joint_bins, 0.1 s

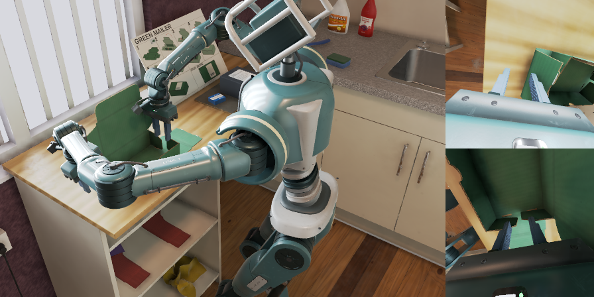R joints 109 16 -117 94 -72 68 -8, 450 -40 970, 0 0 -100, 98 -21 0, 37. L joints 91 49 -97 83 -77 77 -159, 523 251 961, 0 -23 -97, -20 -95 23, 41. Torso joints 417. Base. Camera -248 1047 1832, 33 -74 -59, -92 -40 -1

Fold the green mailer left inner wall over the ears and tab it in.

128 128 128 128 128 128 128 90 130 130 129 139 122 121 138 97 128 128 128 128
